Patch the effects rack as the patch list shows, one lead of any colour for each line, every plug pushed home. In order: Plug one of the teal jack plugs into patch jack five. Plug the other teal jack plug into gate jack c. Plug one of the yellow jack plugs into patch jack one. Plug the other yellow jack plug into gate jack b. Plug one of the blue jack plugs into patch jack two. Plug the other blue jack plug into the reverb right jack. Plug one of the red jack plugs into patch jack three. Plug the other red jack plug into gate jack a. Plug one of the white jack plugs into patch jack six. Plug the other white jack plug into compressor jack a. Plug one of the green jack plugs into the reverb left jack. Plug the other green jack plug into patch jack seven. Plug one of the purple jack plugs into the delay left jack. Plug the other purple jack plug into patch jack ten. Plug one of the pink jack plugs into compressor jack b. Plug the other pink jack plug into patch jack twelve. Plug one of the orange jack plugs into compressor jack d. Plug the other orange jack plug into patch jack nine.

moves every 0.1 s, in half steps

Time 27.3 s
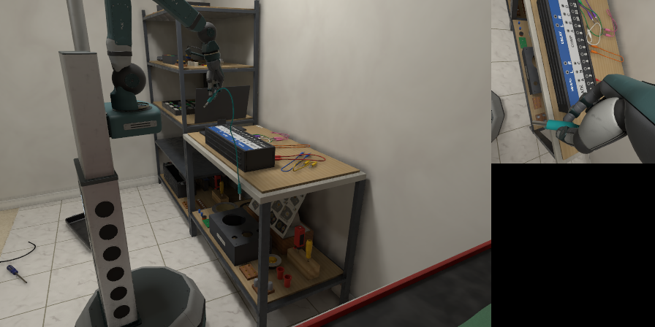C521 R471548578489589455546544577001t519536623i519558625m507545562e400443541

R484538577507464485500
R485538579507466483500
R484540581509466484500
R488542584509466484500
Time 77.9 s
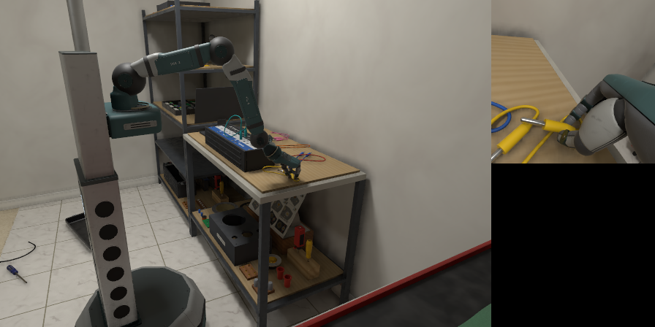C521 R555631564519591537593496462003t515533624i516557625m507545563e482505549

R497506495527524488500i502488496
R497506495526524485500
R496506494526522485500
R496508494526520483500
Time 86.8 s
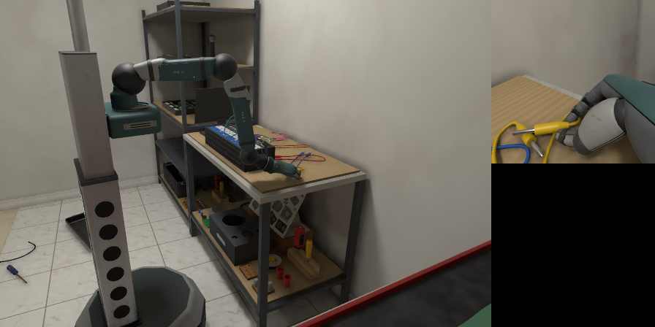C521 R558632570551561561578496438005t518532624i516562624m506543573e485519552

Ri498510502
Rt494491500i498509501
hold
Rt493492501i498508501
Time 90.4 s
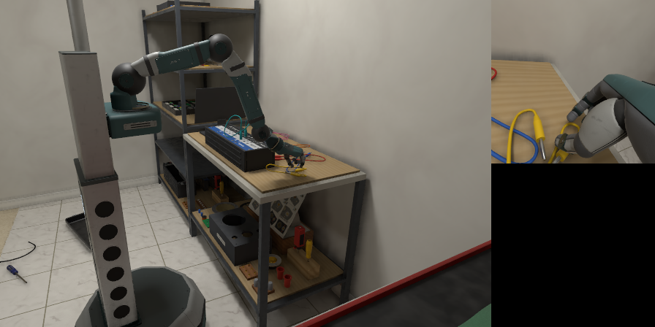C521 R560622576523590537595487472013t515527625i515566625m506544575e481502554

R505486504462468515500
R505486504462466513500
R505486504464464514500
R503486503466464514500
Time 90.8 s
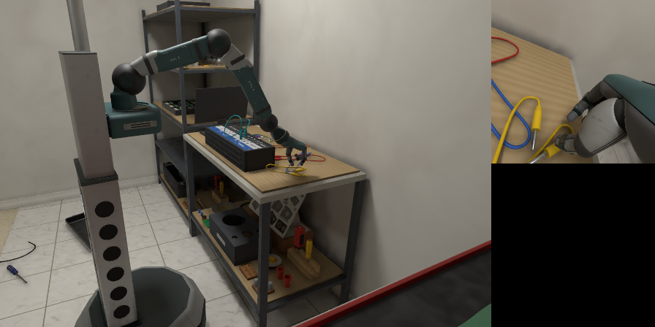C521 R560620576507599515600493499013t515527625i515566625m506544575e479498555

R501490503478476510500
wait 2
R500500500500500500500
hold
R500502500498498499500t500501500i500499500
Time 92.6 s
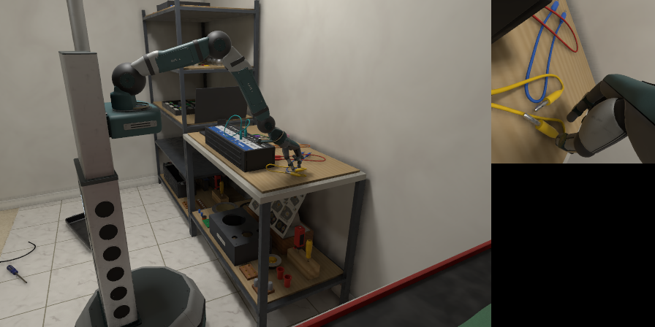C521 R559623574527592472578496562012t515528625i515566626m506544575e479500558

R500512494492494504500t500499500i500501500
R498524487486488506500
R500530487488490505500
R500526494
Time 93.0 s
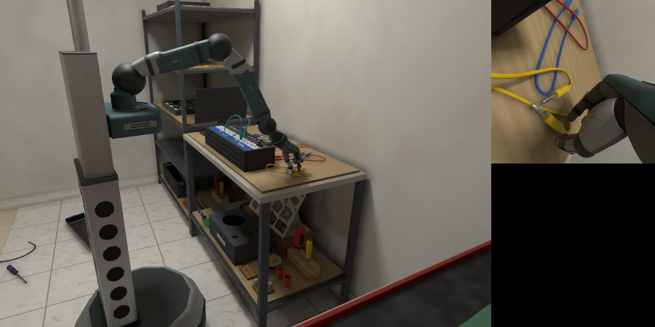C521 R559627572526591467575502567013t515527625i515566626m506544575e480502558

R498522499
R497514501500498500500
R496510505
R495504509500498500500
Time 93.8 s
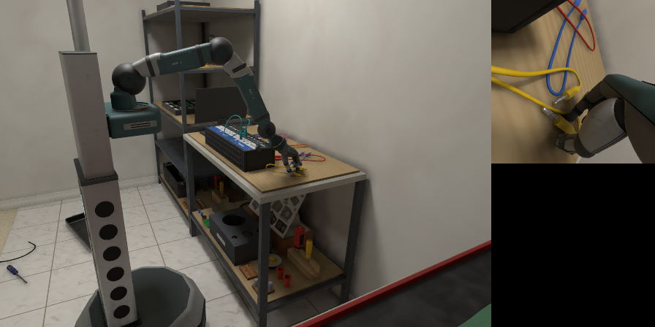C521 R558630573527591467574503568013t515527625i515567626m506544575e481505559

R499504502498494487500t500504499i500497499m500500499
R497506503497490478500t501508498i501493498m500500497
R497504503497492482500t500505500i500495500m500499500
Ri500497501m500500501
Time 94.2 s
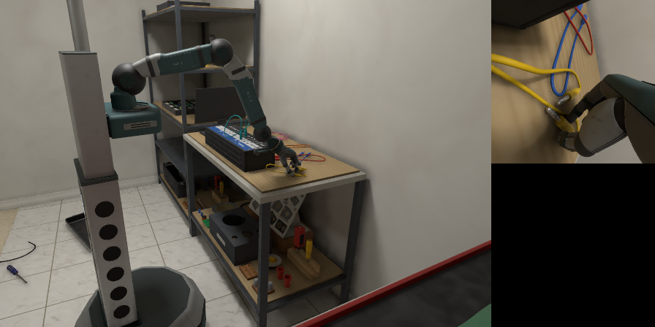C521 R558631574537587467571497571005t515533624i516562624m506544573e481506559

Rt500501501i500499501
Rt500503500i500496500
Rt500505500i500495500
Rt500501500i500498500
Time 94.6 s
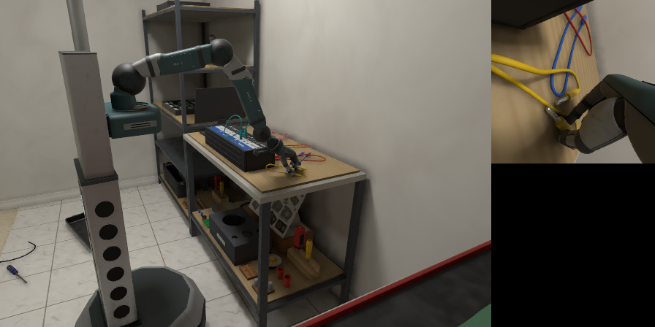C521 R558631574538587467570496571004t515533625i515560626m506544575e481506559

Rt501506498i501495498m500500499
R501502498t501511496i502490496m500500497
hold
Rt501506498i501495498m500500497
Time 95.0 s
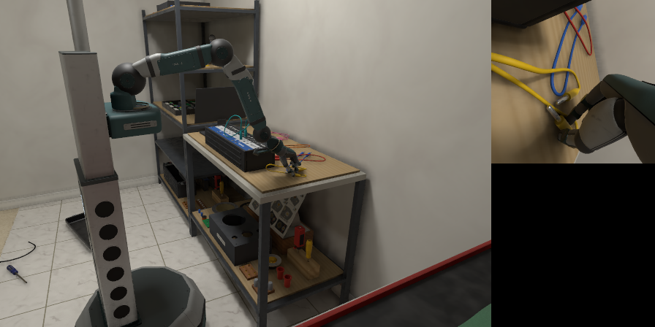C521 R558631574538587467570496571002t515535624i516559625m506544573e481506559

Rm500500497
Rm500500497
Rm500500497
hold
R496500499m500500497
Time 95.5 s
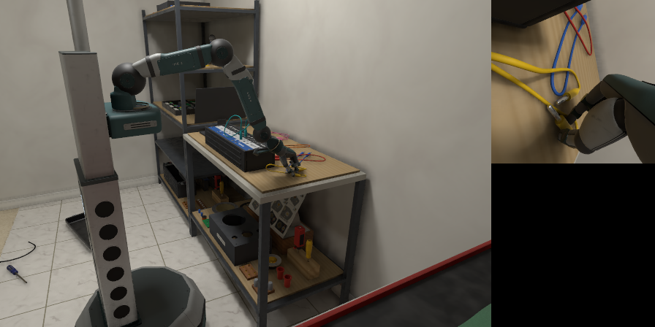C521 R558631574538587467570496571002t515535624i516560625m507544568e481506559

R479500487499500497500
R462500475
R450500467497500497500t501505499m500500498
R448502465
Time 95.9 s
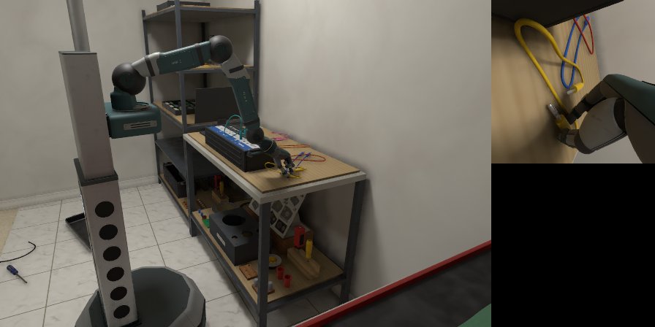C521 R550631569539585466570496571002t516535624i516560625m507544565e480504558

R448502465496502499500
R450502465496502499500t500506499i501492498m500500499
R448502465497502497500t500505499i501493498
R448502465497502497500t500506498i501491497m500501499
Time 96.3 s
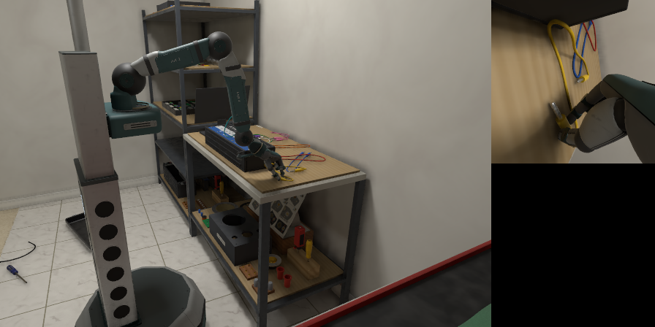C521 R540631562541584464571496570002t515536624i516560625m507544564e480501555

R447502462496502499500t500507498i501489497m500501499
R450500465498504499500t501509497i502488496
R470500476506510506500t501510497i502487496m500500499
R492498487515518513500t501509497i502489496
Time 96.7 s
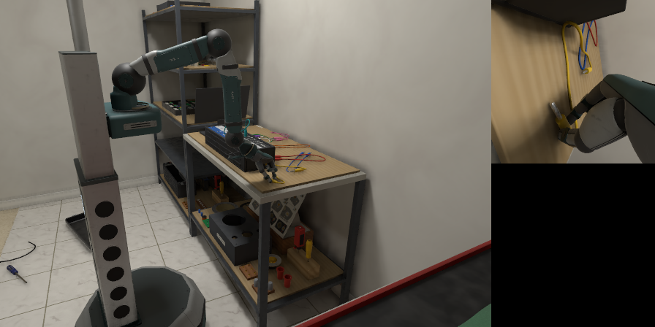C521 R532631556537585463575496566002t515536624i516559625m507545563e480499552

R506498496522524517500t500504499i501493498
R507498498522526516500i501494498
R509500499522528516500m500500501
R509500499523528514500
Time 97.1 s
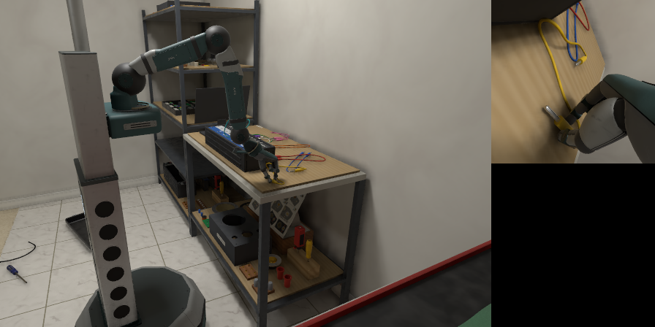C521 R533631556521594472586496551003t514534624i516559625m507545563e479496551

R509500499524528512500t502506498
R509500499524530510500t502508498i501493498
R509500499522530509500t502510497i501492497m500500499
R509500499523530507500t502511497i501490497
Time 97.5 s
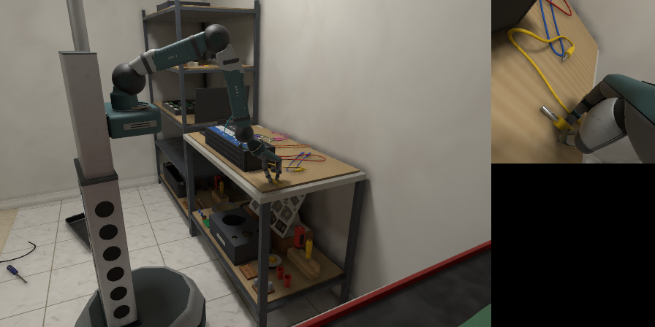C521 R534631556509598485595496531002t515534624i516558625m507545563e478495549

R509500497523530505500t502509497i502492497
R508500496523530505500t502511497i502491497
R506502496524530504500t501509497i501492497
R506502496523530501500t501506498i500496499
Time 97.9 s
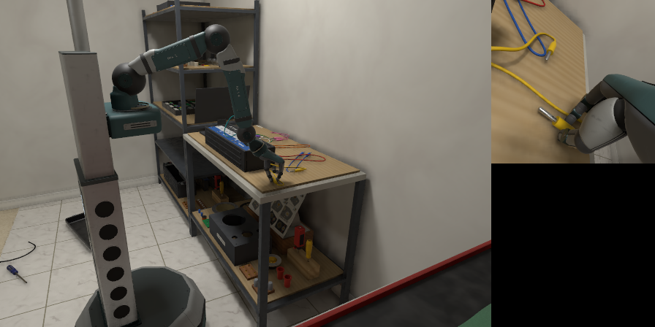C521 R535631556504600500600496509002t515535624i516558625m507545563e479495548

R506502496523530501500i500495499
R506500496523530501500t501508498i501494498
R506500496523530499500t501506498i501494498
R504502495524530497500t501506499i501495499m500500501
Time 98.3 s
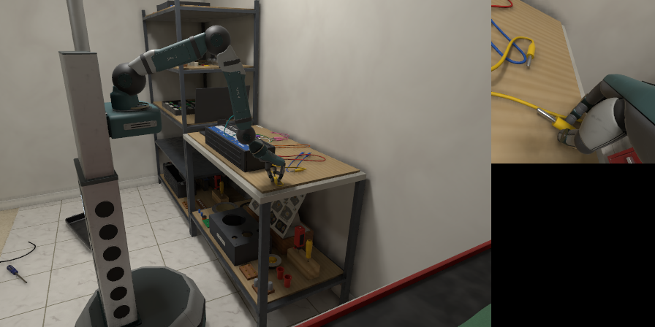C521 R536631556506599516599496486003t515534624i516559625m507545563e479496546

R502502494525530495500
R502502494525530493500
R502502492525530493500
R502504492524528491500
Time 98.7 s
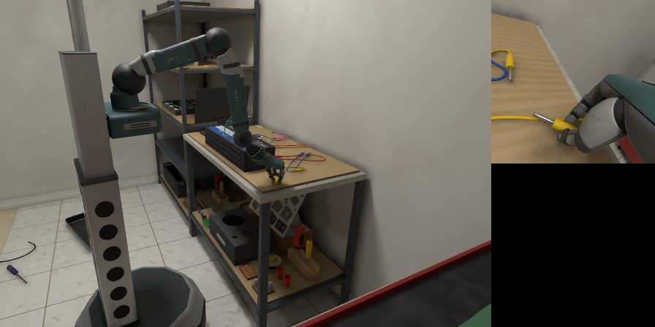C521 R537631555515594531594497465003t515534624i516559626m507545564e480498545

R500504494525526489500t501508498i501492498
R500504494525526487500
R500506494525526487500t501509497i501491497
R500506494526524485500t502511497i502489497m500500499
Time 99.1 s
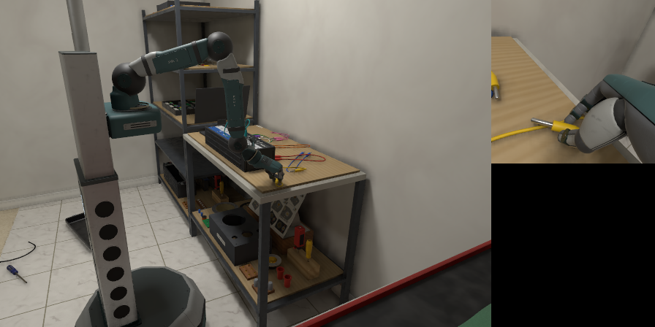C521 R537631555530585543585497448003t514534624i516558625m507545564e481501544

R500508494526524483500t502513496i501488496
R500508494527522481500t503515495i502487495
R500510494526520479500t503516495i502486494
R497510495526518479500
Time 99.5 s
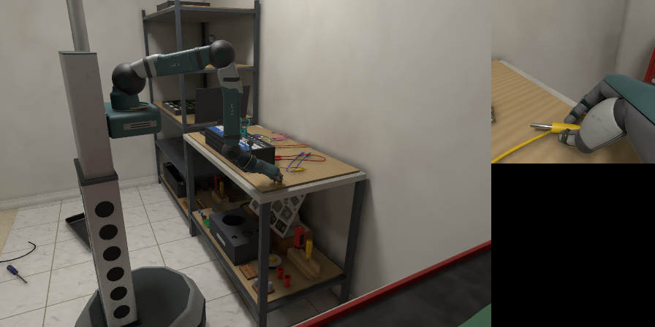C521 R538631554547571552576497435002t514534624i517558625m507545563e483508544

R497512495526518477500
R500512494526516477500
R500514494527514475500
R499514496524512476500
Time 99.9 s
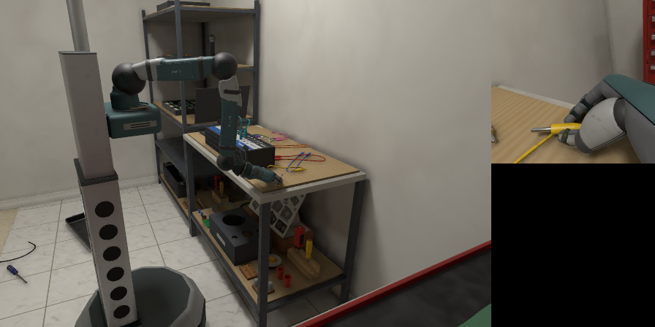C521 R538631554563551558568498427002t514535624i517558625m507545563e485518543

R499510496516508484500
hold
R501506498501500498500
R499504497
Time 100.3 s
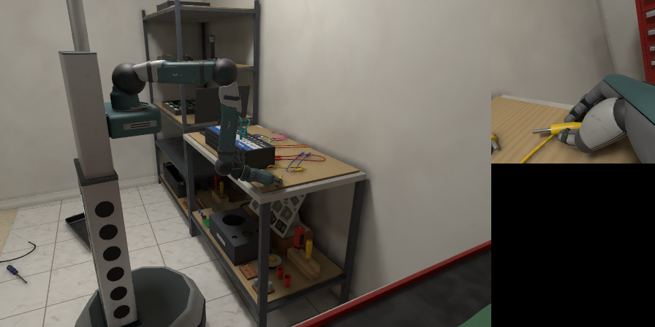C521 R538632554567545559567499426002t514535624i517558625m507545563e486523543

hold
R499504497
R485500501
R470496507
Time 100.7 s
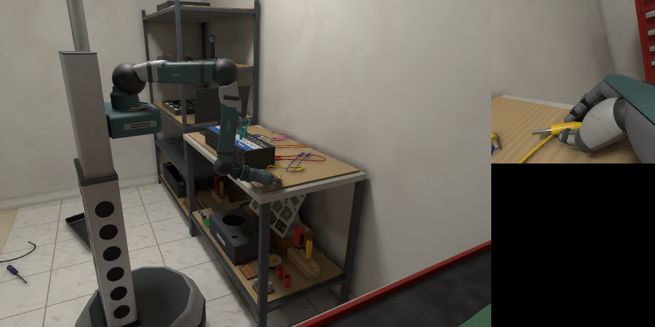C521 R537631554567545559567499426002t513536624i517559625m507545563e486523543

R456496511498496499500
R449498515498496499500
R446500516500496500500
R448502517500496500500
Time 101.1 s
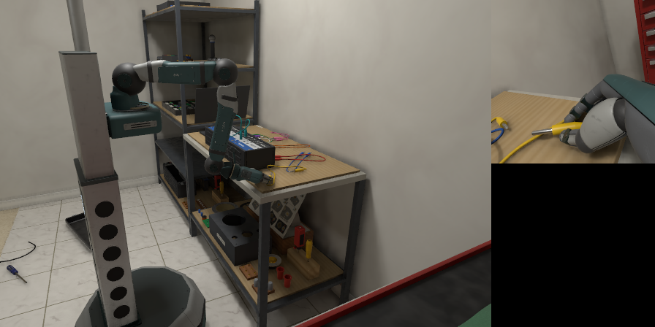C521 R526631557565545561569498427001t512536624i517559625m507545563e485523545

R449502515500496500500
R451502516500496500500t504513496i501486495
R467504510t504515496i501485495
R487508506
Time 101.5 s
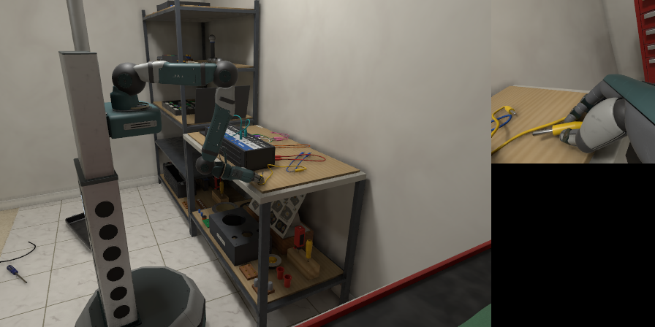C521 R518631559564545562571498429001t512537624i516560626m507545563e485525547

R497508501t504514496
Rt503512496i503483494
hold
hold
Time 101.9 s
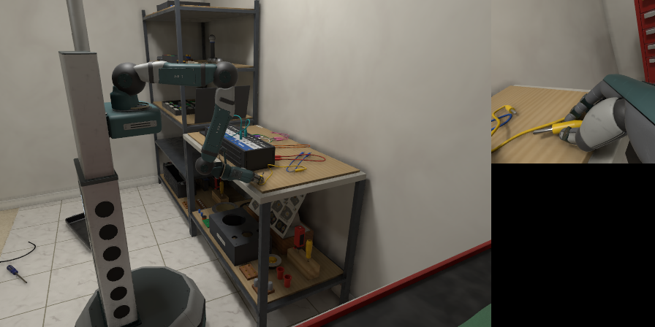C521 R518632559564545562571498429000t514538624i517561626m507545563e485526548

R502484501499500502500t503517493i504475489
R502460501497500503500t503519492i504473488
R501432498489496509500t504521492
R499418497480492517500t503517494i503483493
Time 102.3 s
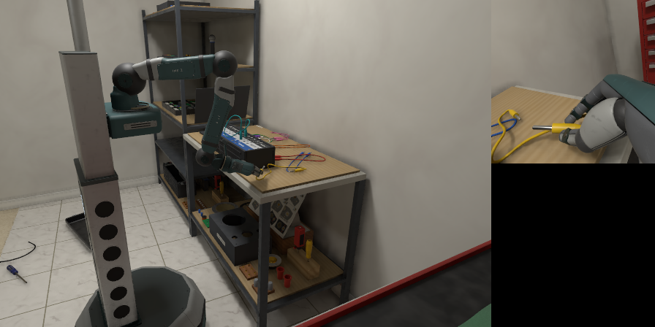C521 R518622559561551561572497431001t513535624i516558625m507545563e485516547

R499410497474490523500t502515495i502486495
R496414499474488523500t502517494i503484494
R496444499482492515500t503519493i504481493
R497478501t501513496i502487496
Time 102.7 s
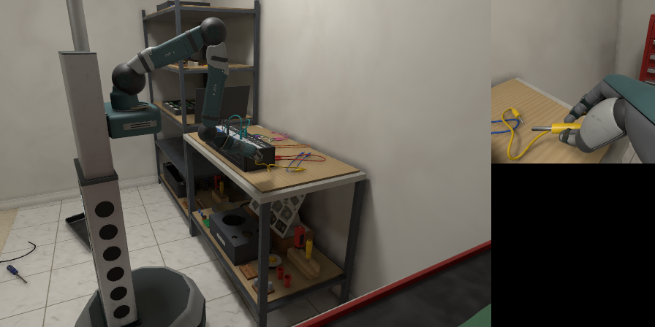C521 R517609558549567556577497436001t513536624i518558626m507545563e476490546

Rt502511496i501489496
Rt502511497
R500500500
R500482500497498503500
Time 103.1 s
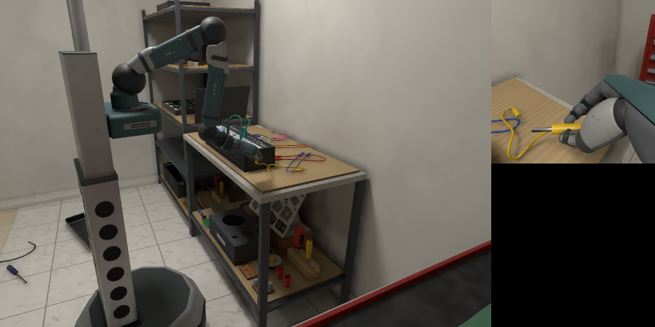C521 R517609559549567556577497436002t512535624i517558625m507545563e476489546

R499440497488494511500
R495402496482490517500
R491388495481488519500t503515495i501488496
R490398497481486519500t503513496i501489496
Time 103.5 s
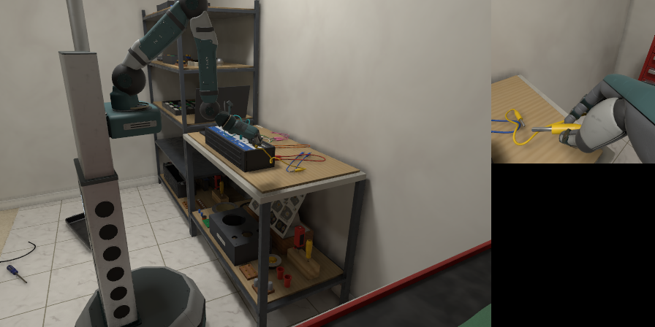C521 R515590557537578550581499442002t512535624i516558625m507545563e460468545

R496410499481486519500t503516495i502486495
R498420499481484519500t502512496i502489496
R496428499481482521500
R492432498480480523500t502513496i501488496
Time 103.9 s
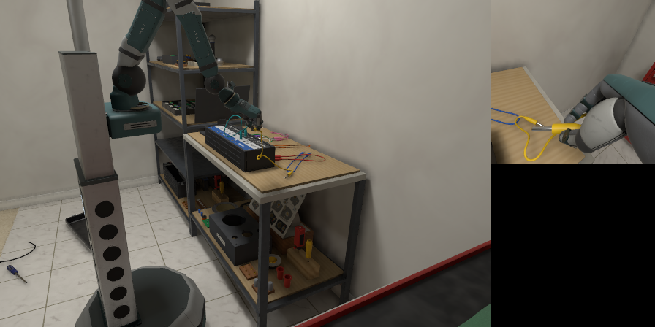C521 R514575557520589542587503451002t512535624i516558625m507545563e438452543

R487430496480478523500t502515495i502486495
R479426493479476520500t503518494i503483494
R466424489479474520500t503520493i503481493
R460422487479474520500t503522491i503479491
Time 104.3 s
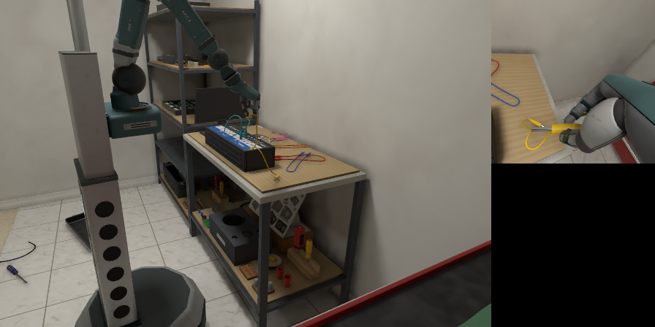C521 R508560554500596530593510466001t512535624i516558625m507545563e420445542

R456422486480472523500t504524491i503477490
R459422485480472523500
R457424484483472522500
R458428487484470522500t505523491
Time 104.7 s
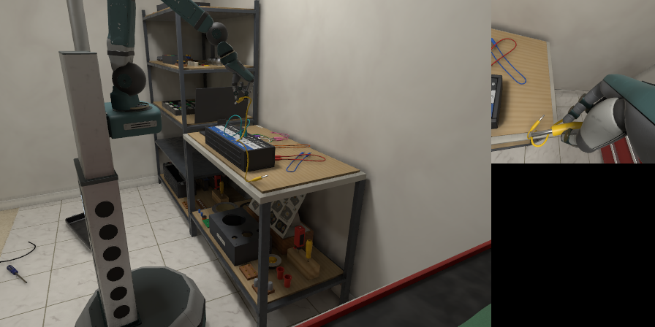C521 R498544551482597515596520483000t510537624i519558626m507545563e404443541

R457432490485468520500
R459444495486466518500
R461464502487464515500
R465482512488464511500t508523491
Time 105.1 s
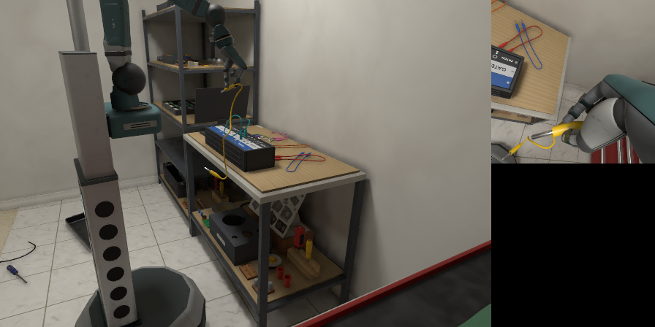C521 R489534549469595499595531504000t509537624i519557626m507545563e396443541

R466498521489464507500
R467508525490462505500
R467516529491462503500t509521492i501479491
R469520532491462501500t508515495i499486494
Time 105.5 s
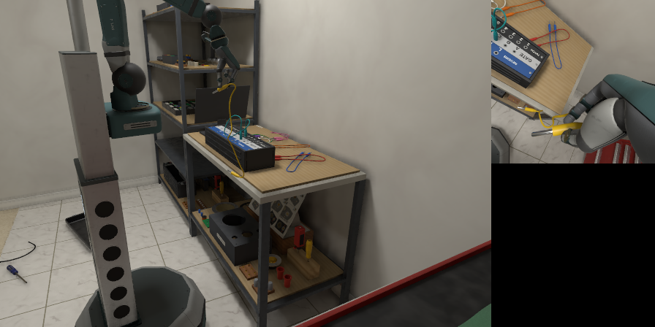C521 R483535553469594486591534524000t510536624i518558626m507545563e392444540

R471522533492462499500t508511497i500490496
R474524536492460498500t505512496
R477528539494462498500t502512496
R483532541495462496500t500512496i502488496
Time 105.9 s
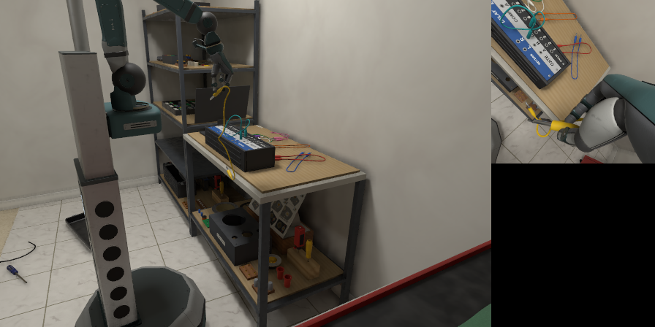C521 R478541560477593472580535549002t516535624i516559626m507545563e391444539

R489540547496462494500t499512496
R496546553496462492500t499515495i502485495
R504554560497462491500t500512496i502488496
R511562564497462489500t501514495i503485495
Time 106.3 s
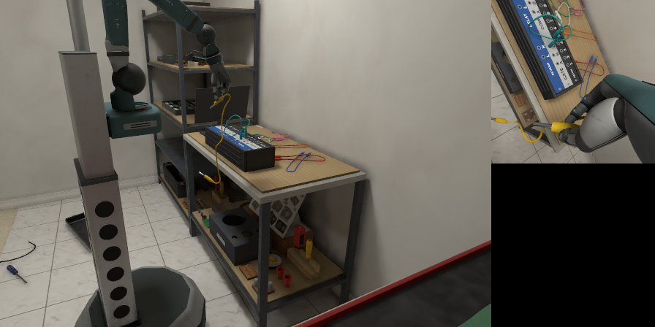C521 R478551570491593464565533568001t514536624i516559626m507545563e397443540

R515566570498464487500t501517494i503482493
R523564572502466482500t502519493i503480492
R531560575505470477500t502521492i503478491
R539554575509474471500t503523491i505476490
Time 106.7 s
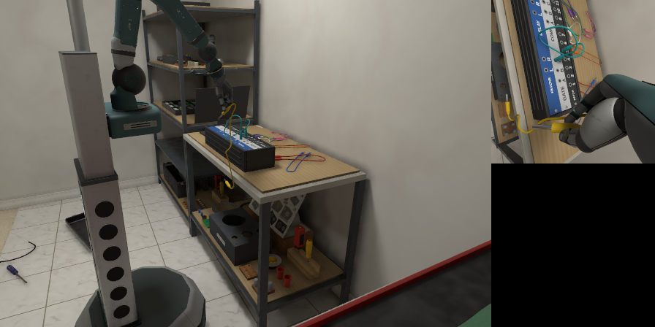C521 R484564584512593465552524582000t512536624i518558626m507545563e410444546

R550546575512480468500
R555538570517486466500i502477490
R560532568520490464500
R561528564520492464500
